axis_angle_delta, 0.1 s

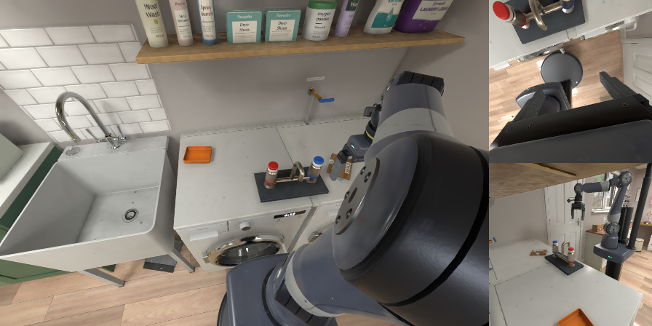R 276 -207 334, 0 0 -100, 0 -100 0, 110. Camera 18 140 722, 66 -11 -75, -17 -99 0

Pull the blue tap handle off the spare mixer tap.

position: 0.6 0.7 0.0; rotation: 0.01 -0.03 1.00 1.3
